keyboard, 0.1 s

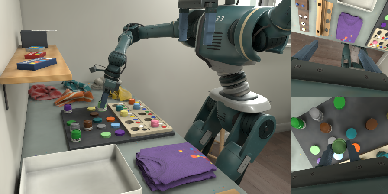R -181 375 1097, -31 95 -5, -16 0 99, 37. L 128 51 693, 0 100 0, -36 0 93, 110. Base. Camera 1213, 1 30 96, 100 -2 0

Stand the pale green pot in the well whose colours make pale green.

R> d4 r1 w22 x6
